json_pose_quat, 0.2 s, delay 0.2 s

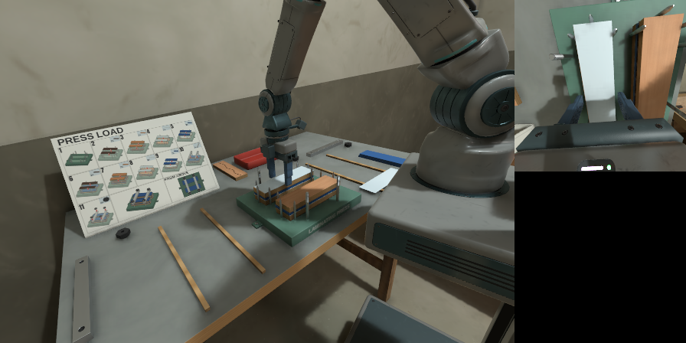R 457 105 83, 0 0 -100, -97 22 0, 64. Base. Camera 61 612 404, 63 -65 -42, -75 -66 -10
{"arm": {"position": [0.457, 0.105, 0.083], "rotation": [0.001, 0.623, -0.782, 0.000], "gripper": 0.064}, "base": [0.000, 0.000, 0.000]}

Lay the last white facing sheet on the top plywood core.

{"arm": {"position": [0.457, 0.104, 0.095], "rotation": [0.002, 0.624, -0.782, -0.001]}}
